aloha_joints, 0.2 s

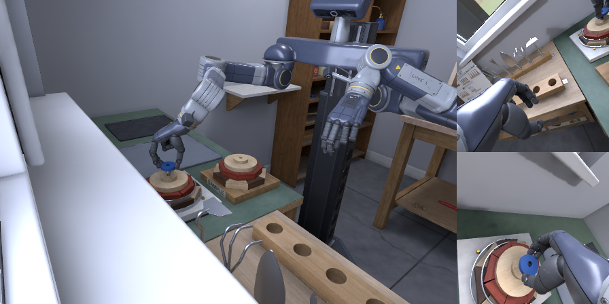R joints 13 96 -96 53 62 -93 96, 661 -180 137, 0 0 -100, 54 -84 0, 35, tips 15 21 124, 24 71 125, 6 71 125, -10 43 56, -22 42 51. L joints 59 94 -59 124 77 -97 61, 412 192 235, 0 0 -100, -100 0 0, 30, tips 15 -24 124, 24 -69 125, 7 -70 125, -10 -40 66, -22 -39 59. Torso joints 481. Base. Camera 1125 443 533, -69 -59 -42, -66 75 4
[1.029, 1.637, -1.022, 2.160, 1.346, -1.699, 1.060, 0.31, 0.015, -0.024, 0.124, 0.024, -0.069, 0.125, 0.007, -0.070, 0.125, -0.010, -0.040, 0.066, -0.022, -0.039, 0.059, 0.235, 1.680, -1.682, 0.931, 1.083, -1.623, 1.683, 0.37, 0.015, 0.021, 0.124, 0.024, 0.071, 0.125, 0.006, 0.071, 0.125, -0.010, 0.043, 0.056, -0.022, 0.042, 0.051, 0.481, 0.000, 0.000, 0.000]

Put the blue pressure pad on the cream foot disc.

[1.029, 1.637, -1.022, 2.160, 1.346, -1.699, 1.060, 0.32, 0.015, -0.025, 0.124, 0.024, -0.070, 0.125, 0.007, -0.070, 0.125, -0.010, -0.040, 0.066, -0.021, -0.039, 0.059, 0.235, 1.659, -1.687, 0.931, 1.069, -1.610, 1.693, 0.21, 0.019, 0.057, 0.111, 0.021, 0.052, 0.119, 0.005, 0.054, 0.119, -0.011, 0.042, 0.056, -0.022, 0.042, 0.051, 0.481, 0.000, 0.000, 0.000]
